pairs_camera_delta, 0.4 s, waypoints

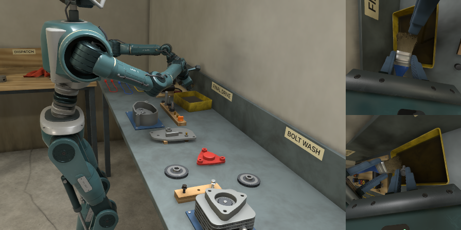R 88 -159 1719, 28 40 87, 45 75 -49, 12. L 74 -198 1785, 54 82 21, -84 54 2, 38. Base. Camera 606, 5 -93 -37

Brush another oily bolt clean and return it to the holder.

R: position x=-2 y=-1 z=+0 rotation rx=+0.3 ry=-0.3 rz=+0.0 grip=-12 | L: position x=-16 y=+10 z=-2 rotation rx=+0.0 ry=+0.1 rz=-0.4 grip=-10 | base forward=+0 left=+0 turn_left=+0.0
